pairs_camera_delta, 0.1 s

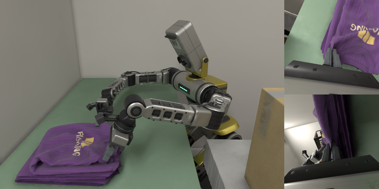R -193 136 975, -11 65 -75, 6 76 65, 6. L -121 210 757, -47 83 30, -9 -38 92, 4. Base. Camera 1371, -2 -92 -38

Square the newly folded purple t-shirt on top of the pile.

R: position x=+0 y=+4 z=-6 rotation rx=+0.0 ry=+0.3 rz=+0.1 grip=-1 | L: position x=-1 y=+2 z=-5 rotation rx=-0.1 ry=+0.1 rz=-0.1 grip=-3 | base forward=+0 left=+0 turn_left=+0.0
